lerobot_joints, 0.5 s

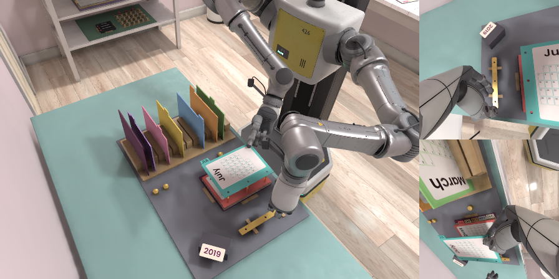R joints 121 12 -99 96 -116 57 97, 568 212 87, 89 43 -13, -9 -12 -99, 0, tips 18 45 133, 18 57 135, 7 49 68, -11 47 60. L joints 65 69 -46 92 86 -103 61, 634 402 94, -51 -23 -83, -75 -36 56, 32, tips 15 -27 134, 25 -75 135, 7 -75 135, -11 -44 71. Torso joints 521. Base. Camera 1092 633 853, -43 -51 -75, -77 64 1
{"right_j1.pos": 120.7, "right_j2.pos": 12.5, "right_j3.pos": -99.4, "right_j4.pos": 95.9, "right_j5.pos": -115.8, "right_j6.pos": 57.3, "right_j7.pos": 97.4, "right_grip.pos": 0, "right_thumb_x.pos": 17.7, "right_thumb_y.pos": 45.0, "right_thumb_z.pos": 132.9, "right_index_x.pos": 17.9, "right_index_y.pos": 56.9, "right_index_z.pos": 135.2, "right_middle_x.pos": 6.9, "right_middle_y.pos": 48.8, "right_middle_z.pos": 67.7, "right_ring_x.pos": -10.6, "right_ring_y.pos": 46.7, "right_ring_z.pos": 60.4, "left_j1.pos": 65.1, "left_j2.pos": 68.6, "left_j3.pos": -45.6, "left_j4.pos": 92.4, "left_j5.pos": 86.0, "left_j6.pos": -103.5, "left_j7.pos": 61.0, "left_grip.pos": 31, "left_thumb_x.pos": 14.6, "left_thumb_y.pos": -26.5, "left_thumb_z.pos": 134.3, "left_index_x.pos": 25.4, "left_index_y.pos": -75.1, "left_index_z.pos": 135.1, "left_middle_x.pos": 6.6, "left_middle_y.pos": -74.7, "left_middle_z.pos": 135.3, "left_ring_x.pos": -10.8, "left_ring_y.pos": -43.6, "left_ring_z.pos": 71.2, "t1.pos": 521.2, "forward.pos": 0.0, "left.pos": 0.0, "turn_left.pos": 0.0}

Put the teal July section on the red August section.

{"right_j1.pos": 120.3, "right_j2.pos": 12.4, "right_j3.pos": -99.3, "right_j4.pos": 95.9, "right_j5.pos": -116.0, "right_j6.pos": 57.1, "right_j7.pos": 97.7, "right_grip.pos": 0, "right_thumb_x.pos": 21.7, "right_thumb_y.pos": 83.0, "right_thumb_z.pos": 109.9, "right_index_x.pos": 27.8, "right_index_y.pos": 13.9, "right_index_z.pos": 105.2, "right_middle_x.pos": 6.9, "right_middle_y.pos": 48.8, "right_middle_z.pos": 67.7, "right_ring_x.pos": -10.6, "right_ring_y.pos": 46.7, "right_ring_z.pos": 60.5, "left_j1.pos": 65.1, "left_j2.pos": 68.6, "left_j3.pos": -45.6, "left_j4.pos": 92.4, "left_j5.pos": 86.0, "left_j6.pos": -103.5, "left_j7.pos": 61.0, "left_grip.pos": 31, "left_thumb_x.pos": 14.5, "left_thumb_y.pos": -26.4, "left_thumb_z.pos": 133.9, "left_index_x.pos": 25.4, "left_index_y.pos": -75.3, "left_index_z.pos": 135.2, "left_middle_x.pos": 6.6, "left_middle_y.pos": -75.5, "left_middle_z.pos": 135.4, "left_ring_x.pos": -10.8, "left_ring_y.pos": -44.0, "left_ring_z.pos": 71.4, "t1.pos": 521.3, "forward.pos": -0.1, "left.pos": -0.1, "turn_left.pos": 0.0}
